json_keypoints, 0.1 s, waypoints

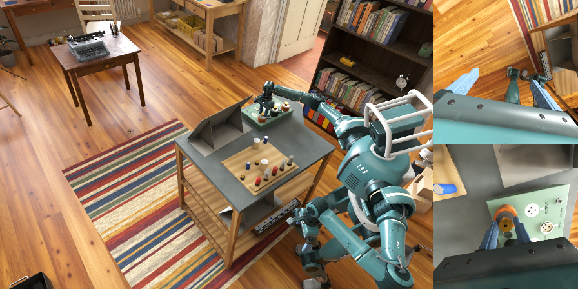R 419 -642 113, 0 0 -100, 64 -77 0, 33. L 367 271 208, 0 0 -100, 0 -100 0, 110. Base. Camera 770 847 1282, -3 -71 -70, -100 -1 5
{"right": {"points": [419.1, -642.0, 233.1, 402.2, -621.1, 113.2, 436.1, -662.1, 113.1]}, "left": {"points": [366.9, 270.0, 327.8, 366.5, 205.6, 207.5, 366.6, 335.6, 208.2]}, "base": [0.0, 0.0, 0.000]}

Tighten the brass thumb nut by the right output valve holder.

{"right": {"points": [419.3, -641.9, 234.1, 405.0, -628.9, 114.2, 433.6, -654.2, 114.1]}, "left": {"points": [366.3, 269.5, 327.6, 365.8, 205.1, 207.3, 365.9, 335.1, 208.0]}, "base": [0.1, -0.1, 0.000]}
